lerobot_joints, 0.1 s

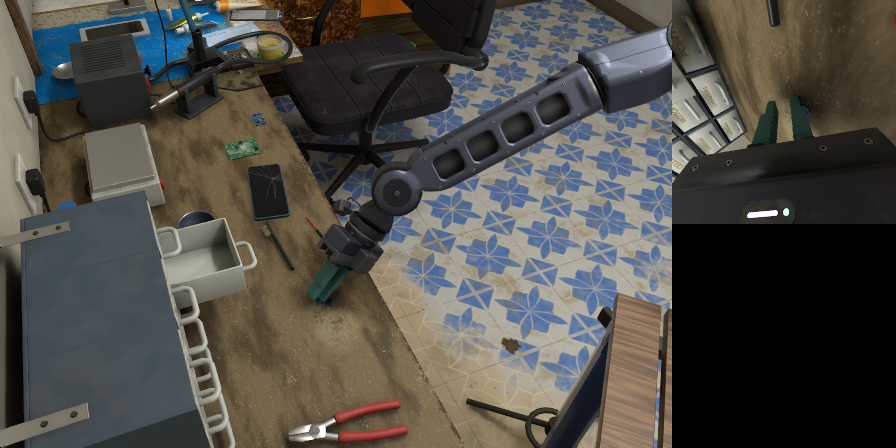R joints -38 77 64 96 -43 26 41, 163 738 24, -60 36 -72, 61 -37 -70, 18. Camera -407 466 826, 65 28 -71, 40 -92 1
{"j1.pos": -37.6, "j2.pos": 77.4, "j3.pos": 64.0, "j4.pos": 95.8, "j5.pos": -42.7, "j6.pos": 25.7, "j7.pos": 41.5, "grip.pos": 16}

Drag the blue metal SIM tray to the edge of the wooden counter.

{"j1.pos": -34.0, "j2.pos": 83.8, "j3.pos": 70.1, "j4.pos": 89.8, "j5.pos": -42.8, "j6.pos": 41.8, "j7.pos": 26.6, "grip.pos": 18}
